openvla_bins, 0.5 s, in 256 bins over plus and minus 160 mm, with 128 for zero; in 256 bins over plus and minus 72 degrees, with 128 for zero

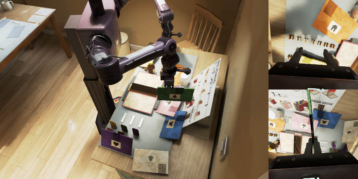R 188 -10 1124, 10 60 79, -12 80 -59, 5. L 234 -280 1519, 9 64 76, -23 76 -61, 67. Base. Camera 1185, -10 -61 -79

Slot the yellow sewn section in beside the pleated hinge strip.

128 127 128 128 128 128 1 104 142 133 119 161 197 130 128 128 128
